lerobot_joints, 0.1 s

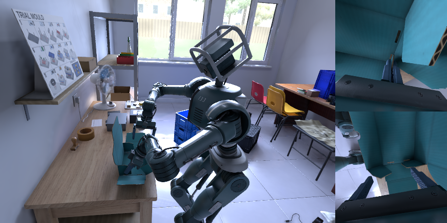R joints 78 40 -90 120 -110 88 -18, 397 -127 103, 15 -2 -99, 98 13 14, 104. L joints 73 31 -103 111 34 -75 94, 471 87 33, 55 1 -84, -1 100 0, 3. Torso joints 358. Base. Camera 370 893 703, -10 -92 -38, -99 9 6
{"right_j1.pos": 78.1, "right_j2.pos": 40.2, "right_j3.pos": -89.7, "right_j4.pos": 119.8, "right_j5.pos": -110.0, "right_j6.pos": 88.1, "right_j7.pos": -17.5, "right_grip.pos": 94, "left_j1.pos": 73.1, "left_j2.pos": 30.9, "left_j3.pos": -103.0, "left_j4.pos": 111.1, "left_j5.pos": 33.9, "left_j6.pos": -75.4, "left_j7.pos": 93.8, "left_grip.pos": 2, "t1.pos": 358.2, "forward.pos": 0.0, "left.pos": 0.0, "turn_left.pos": 0.0}

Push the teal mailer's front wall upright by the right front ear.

{"right_j1.pos": 76.7, "right_j2.pos": 41.5, "right_j3.pos": -88.3, "right_j4.pos": 120.5, "right_j5.pos": -108.8, "right_j6.pos": 87.3, "right_j7.pos": -11.3, "right_grip.pos": 94, "left_j1.pos": 72.9, "left_j2.pos": 30.6, "left_j3.pos": -103.2, "left_j4.pos": 110.3, "left_j5.pos": 34.4, "left_j6.pos": -75.2, "left_j7.pos": 93.4, "left_grip.pos": 4, "t1.pos": 358.0, "forward.pos": 0.1, "left.pos": 0.1, "turn_left.pos": 0.0}
